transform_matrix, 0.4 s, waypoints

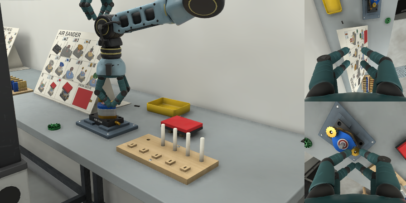R 243 -43 973, -2 1 -100, 68 -74 -2, 14, tips 18 -15 130, 19 16 130, -19 6 127, -19 -6 127. L 373 191 1213, 0 0 -100, -99 10 0, 26, tips 19 21 131, 19 -21 131, -19 -21 131, -19 21 131. Base. Camera -324 -785 1258, 67 68 -29, 71 -71 -1
right matrix: 0.736 0.676 -0.017 0.243 0.677 -0.736 0.007 -0.043 -0.008 -0.017 -1.000 0.973; gripper: 0.014; thumb: 0.018 -0.015 0.130; index: 0.019 0.016 0.130; middle: -0.019 0.006 0.127; ring: -0.019 -0.006 0.127
left matrix: -0.103 -0.995 0.001 0.373 -0.995 0.103 -0.001 0.191 0.000 -0.001 -1.000 1.213; gripper: 0.026; thumb: 0.019 0.021 0.131; index: 0.019 -0.021 0.131; middle: -0.019 -0.021 0.131; ring: -0.019 0.021 0.131
base: 0.000 0.000 0.000

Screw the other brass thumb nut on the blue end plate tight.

right matrix: 0.736 0.676 -0.013 0.243 0.677 -0.736 0.012 -0.043 -0.001 -0.018 -1.000 0.974; gripper: 0.000; thumb: 0.018 -0.009 0.128; index: 0.019 0.006 0.126; middle: -0.019 0.003 0.127; ring: -0.019 -0.003 0.126
left matrix: -0.104 -0.995 0.000 0.373 -0.995 0.104 0.000 0.191 0.000 0.000 -1.000 1.213; index: 0.019 -0.022 0.131; middle: -0.019 -0.020 0.131; ring: -0.019 0.020 0.131
